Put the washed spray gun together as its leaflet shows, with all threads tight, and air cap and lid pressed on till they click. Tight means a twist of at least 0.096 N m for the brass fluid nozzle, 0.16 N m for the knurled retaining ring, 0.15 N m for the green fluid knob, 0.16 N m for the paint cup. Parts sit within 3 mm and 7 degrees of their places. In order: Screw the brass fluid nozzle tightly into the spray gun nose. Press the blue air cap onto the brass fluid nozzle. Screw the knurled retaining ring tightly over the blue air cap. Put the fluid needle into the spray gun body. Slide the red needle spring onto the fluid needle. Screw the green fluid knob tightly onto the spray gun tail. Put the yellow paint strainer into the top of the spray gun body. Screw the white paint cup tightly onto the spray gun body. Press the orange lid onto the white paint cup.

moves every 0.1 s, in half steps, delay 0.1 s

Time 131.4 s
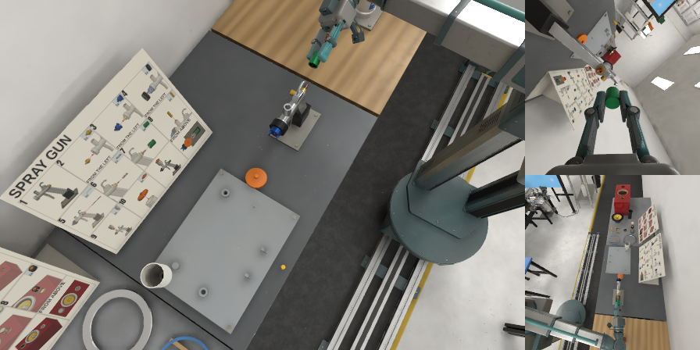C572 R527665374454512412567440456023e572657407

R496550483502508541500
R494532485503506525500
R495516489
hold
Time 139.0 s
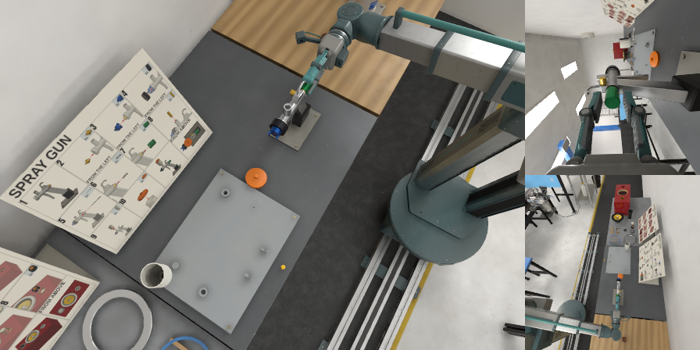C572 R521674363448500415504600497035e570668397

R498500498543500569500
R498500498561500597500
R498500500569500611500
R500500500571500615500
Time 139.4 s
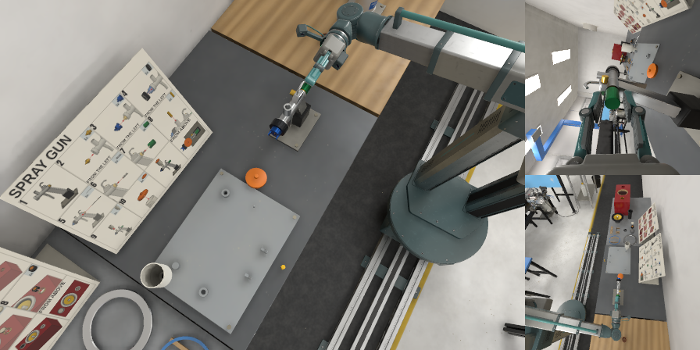C572 R521674363448500415466591521035e570668396

R500500500571500615500
R500500500571500615500
R500500500571500615500
R500500502571500615500
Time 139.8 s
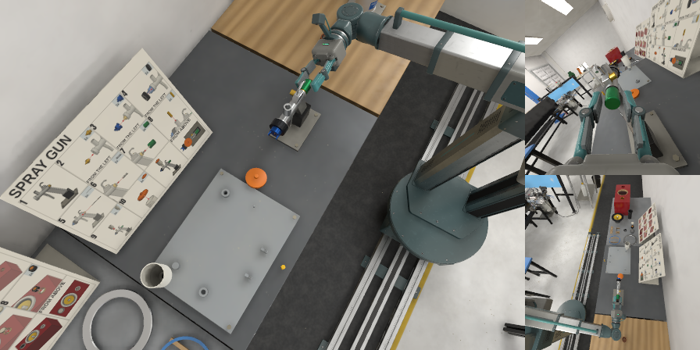C572 R521674363448500415420534549035e570668396

R500500502571500615500
R500500502571500615500
R502500500571500615500
R502500500571500615500
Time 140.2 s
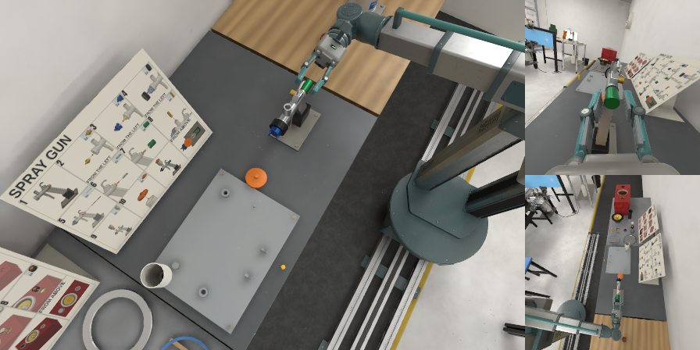C572 R521674363448500415424455547035e570668397

R502500500573500615500
R500500500573500615500
R500500500571500615500
R500500500571500613500
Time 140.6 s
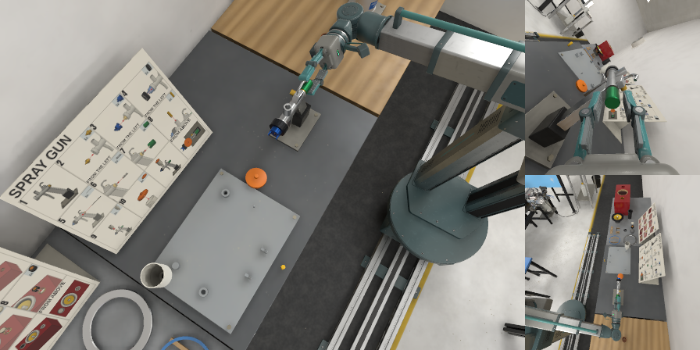C572 R521674363448500415476404515035e570668397

R500500500571500613500
R500500500571502615500
R500500500571500615500
R500500500571500615500
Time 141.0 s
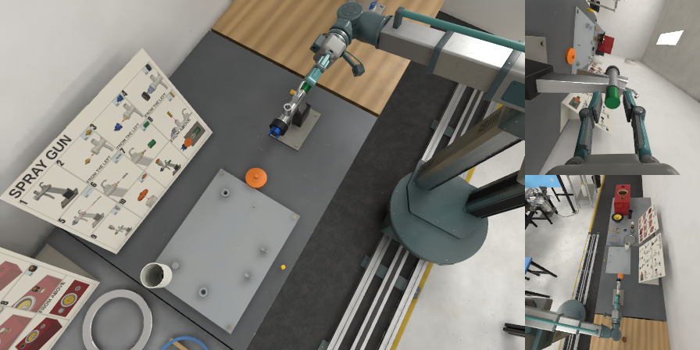C572 R521674363447500415542413474035e570668397

R500500500573500615500
R500500500573500615500
R500500500571500615500
R500500500571500615500
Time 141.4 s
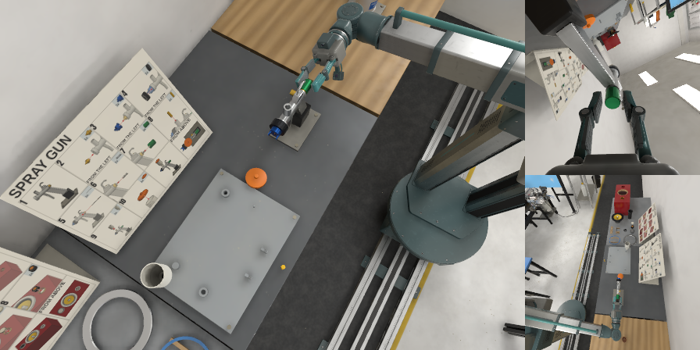C572 R521674363448500415583476449035e570668397

R500500500571500615500
R500500500571502615500
R500500500569502613500
R500500500553500584500
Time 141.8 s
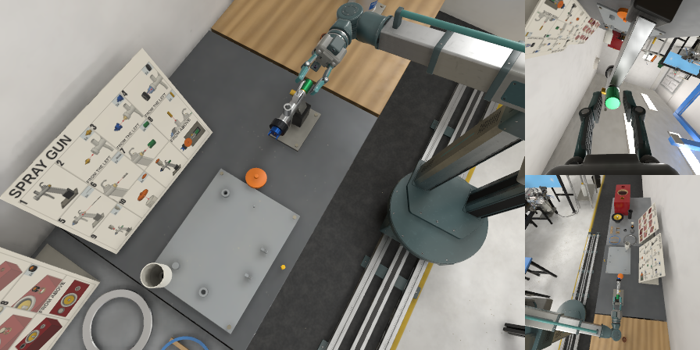C572 R521674363448500415572554456035e570668397

R500500500530500547500
hold
R500500500502500502465
hold
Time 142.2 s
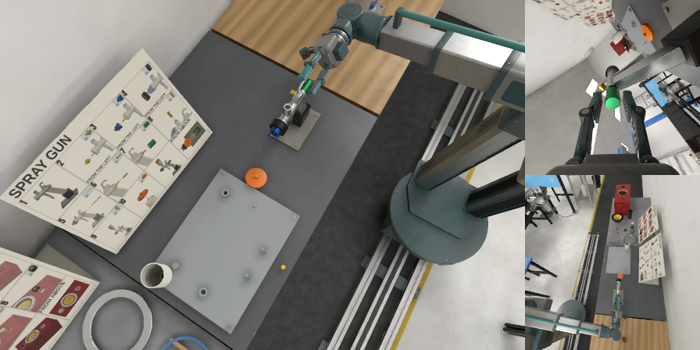C572 R521674363448500415552579468035e570668397

hold
hold
hold
hold
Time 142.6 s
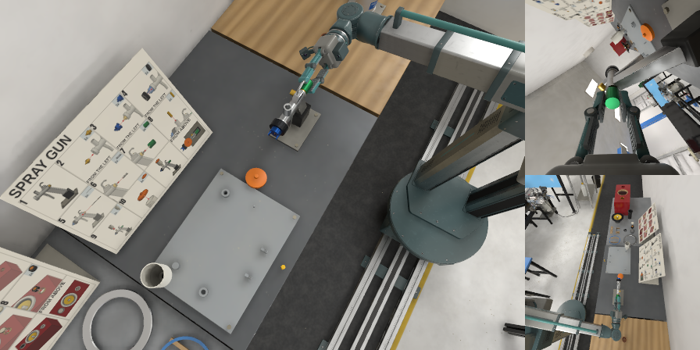C572 R521674363448500415553579468023e570668397

R500500500498500498500
R500500500480500469500
R500500500457500431500
R500500500439500403500
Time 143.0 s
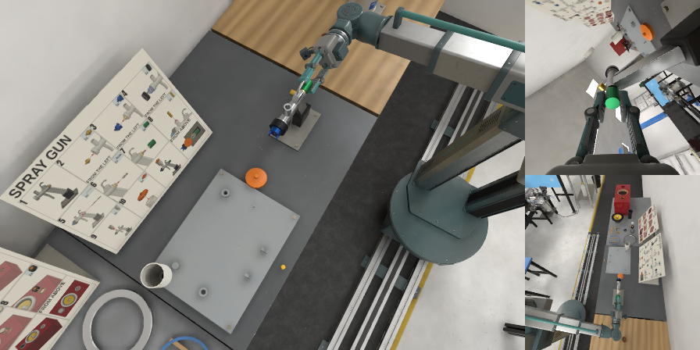C572 R521674363448500415564565460023e570668397

R500500500433500390500
R500500500429500387500
R500500500429500385500
R500500500429500385500
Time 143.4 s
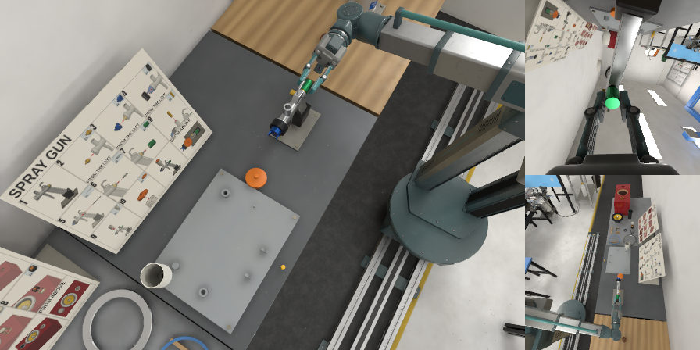C572 R521674363447500415585503448023e570668397

R500500500429500385500
R500500500429500385500
R500500500429500385500
R498500500427500385500
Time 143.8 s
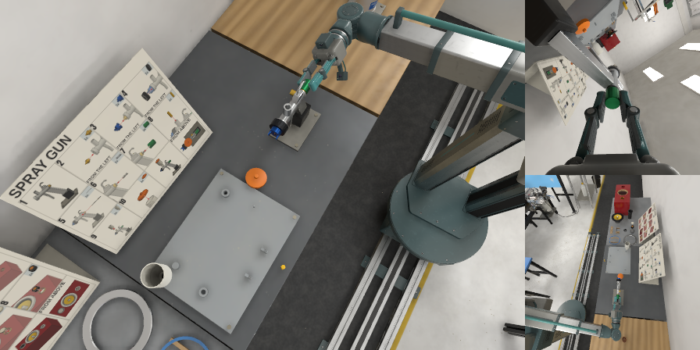C572 R521674363448500415561430463023e570668397

R498500500427500385500
R498500500429500385500
R498500500429500385500
R498500500429500385500
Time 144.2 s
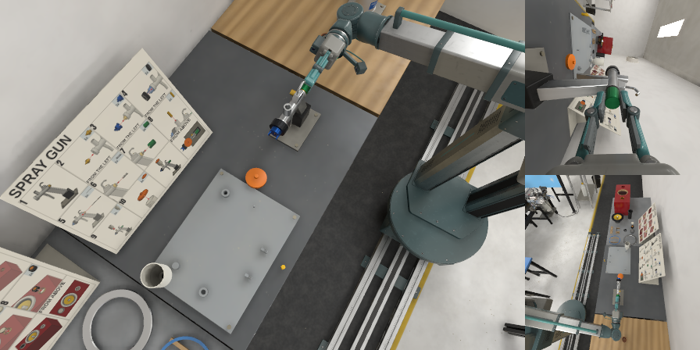C572 R521674363448500415498400501023e570668397

R498500500429500385500
R498500500429500385500
R498500500429500385500
R498500500429500385500
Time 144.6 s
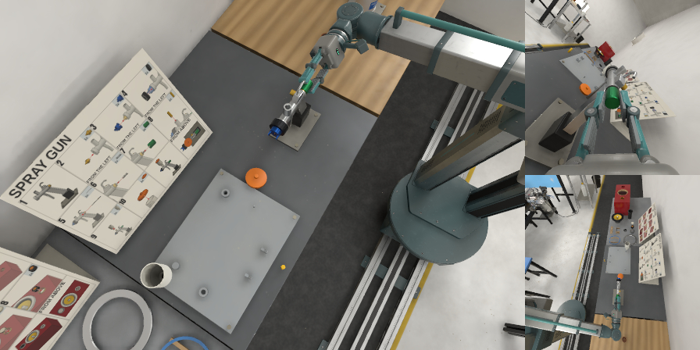C572 R521674363448500415437432538023e570668397

R500500500429500385500
R500500500429500385500
R500500500429502385500
R500500500429500385500
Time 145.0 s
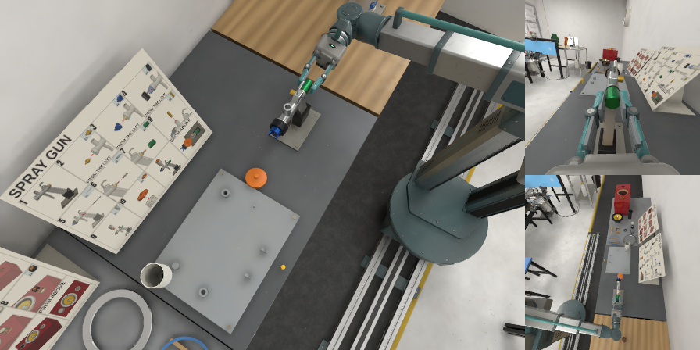C572 R521674363448500415415507552023e570668397

R500500500427500385500
R500500500427500385500
R500500500429500385500
R500500500429500385500
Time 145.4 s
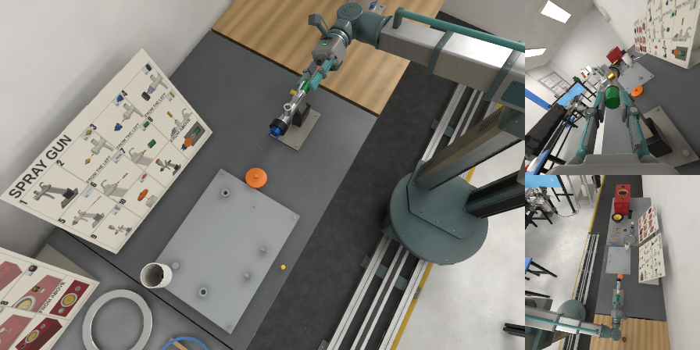C572 R521674363448500415446577533023e570668397

R500500500431500387500
R500500500447500416500
R500500500470500453500
hold
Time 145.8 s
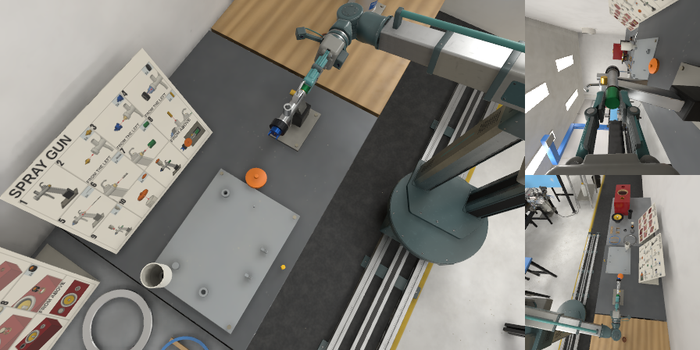C572 R521674363448500415501600499023e570668397

hold
hold
R500500500500500500515
R500500500500500500512
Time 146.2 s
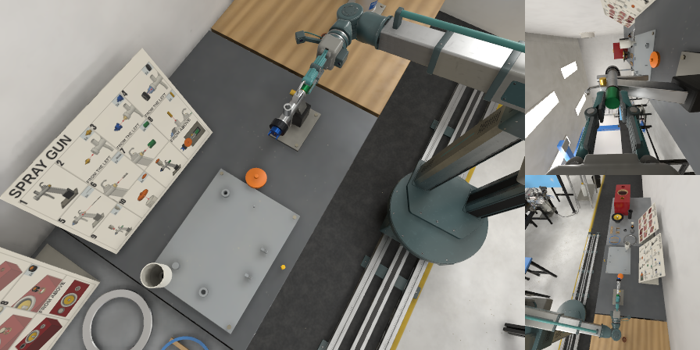C572 R521674363448500415504600497023e570668397

hold
hold
R500500500502500502500
R500500500520500531500
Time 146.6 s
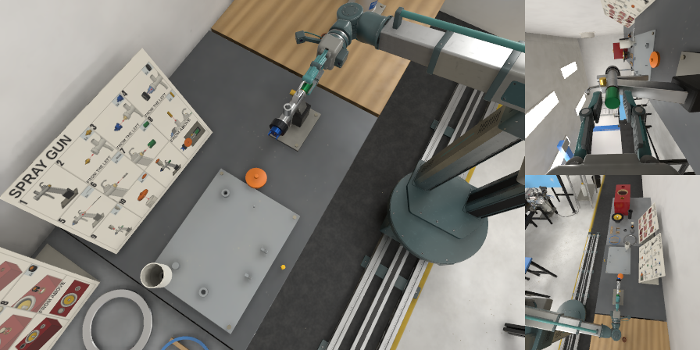C572 R521674363448500415504600497035e570668397

R500500500543500569500
R500500500561500597500
R500500500567500610500
R500500500571500613500
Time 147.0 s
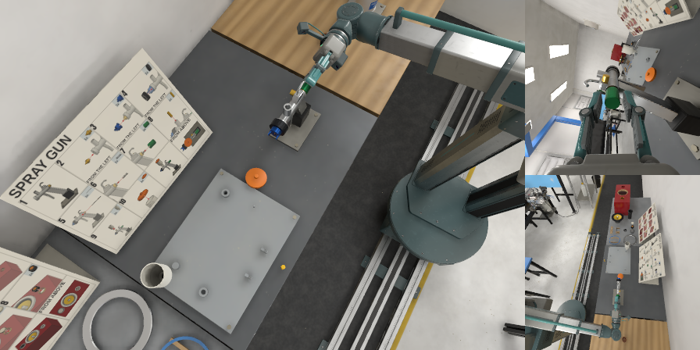C572 R521674363448500415458587526035e570668397

R500500500571500615500
R500500500571500615500
R500500500571500615500
R500500500571500615500
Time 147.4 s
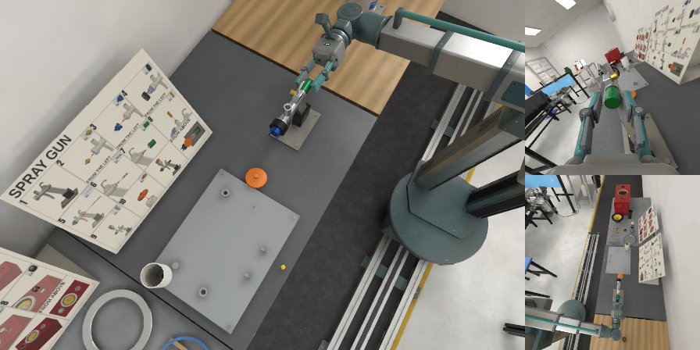C572 R521674363448500415417524551035e570668397

R500500500571500615500
R500500500571500615500
R500500500571500615500
R500500500573500615500
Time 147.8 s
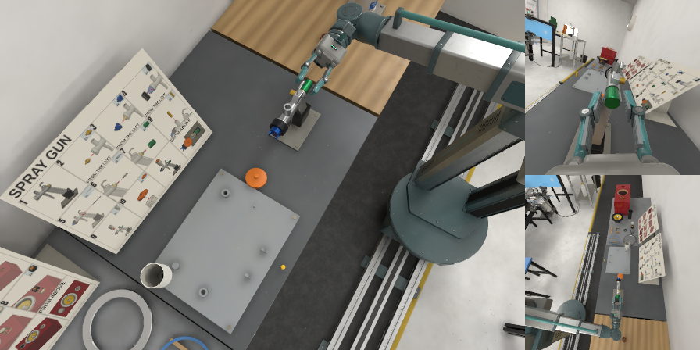C572 R521674363448500415428446544035e570668397

R500500500573500615500
R500500500571500615500
R500500500571500615500
R500500500571500615500
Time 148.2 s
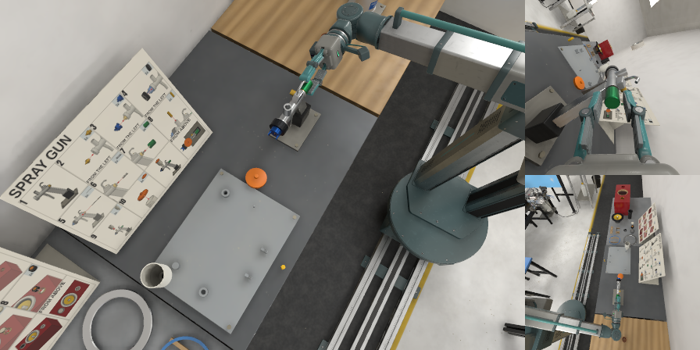C572 R521674363448500415493400505035e570668397

R500500500571502615500
R500500500571500613500
R500500500571500613500
R500500500573500615500
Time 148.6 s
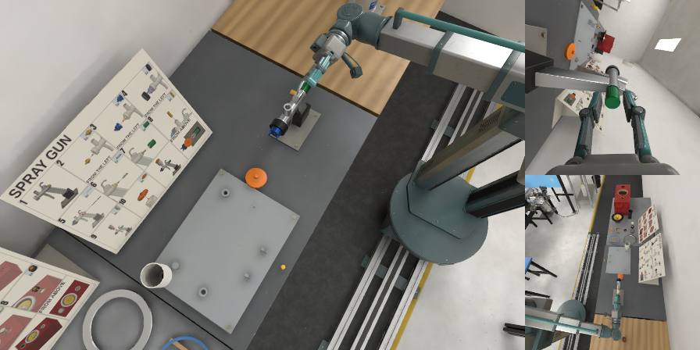C572 R521674363448500415556425466035e570668397

R500500500573500615500
R500500500571500615500
R500500500571500615500
R500500500571500615500
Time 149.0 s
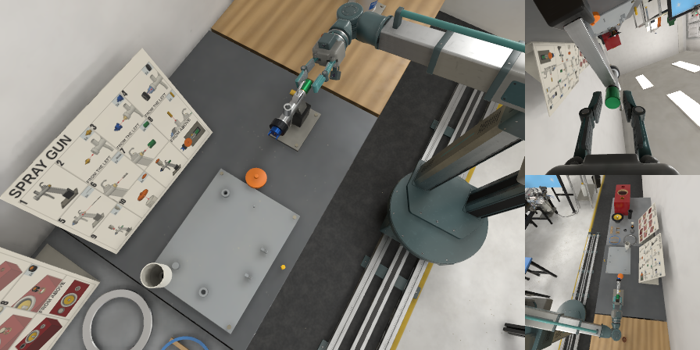C572 R521674363448500415585496448035e570668397

R500500500571500615500
R500500500571500615500
R500500500569500613500
R500500500553502584500
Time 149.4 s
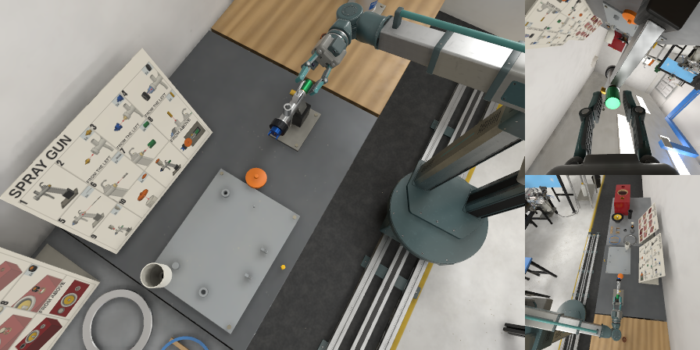C572 R521674363448500415567562459035e570668397

R500500500530502547500
hold
R500500500502500502465
hold
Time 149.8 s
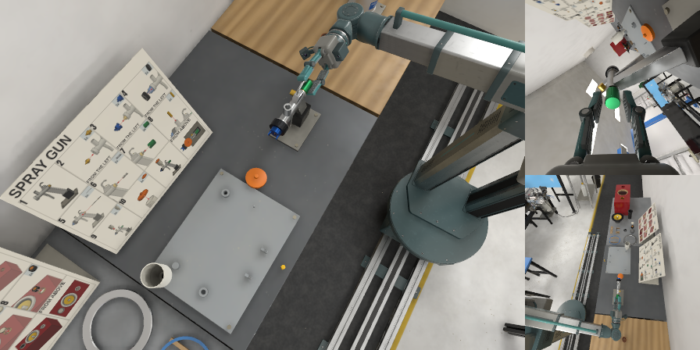C572 R521674363447500415552579468035e570668396

hold
hold
hold
hold
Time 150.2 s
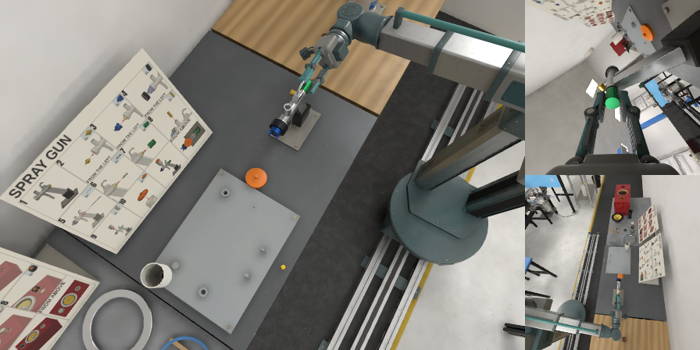C572 R521674363447500415553579468023e570668396

R500500500498500498500
R500500500480500471500
R500500500457500433500
R500500500439500403500
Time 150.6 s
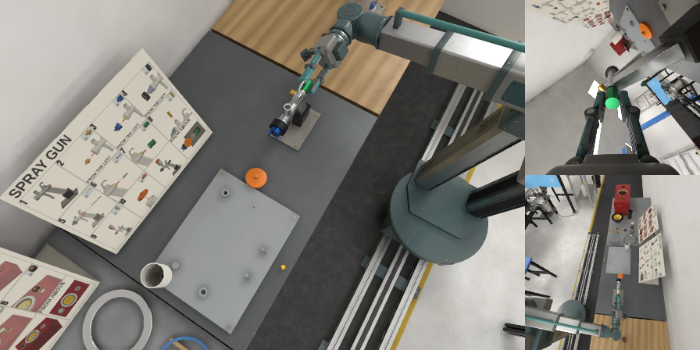C572 R521674363447500415569559457023e570668396

R500500500431500389500
R500500500429500387500
R500500500429500385500
R500500500429500385500
